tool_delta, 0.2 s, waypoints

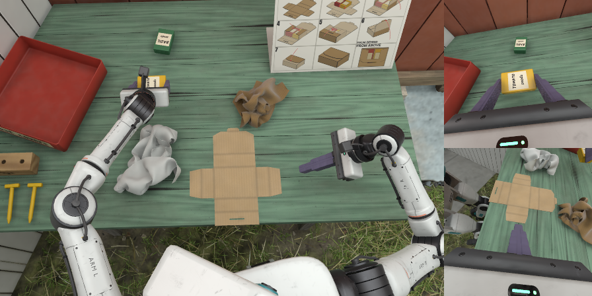R 235 1048 332, -61 79 -2, -4 0 100, 0. L -225 1051 609, -5 72 69, 100 2 5, 88. Base. Camera 1144, 0 94 35, 100 0 0

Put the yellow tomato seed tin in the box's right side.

R500500500 L536551486489523514491 B499500500
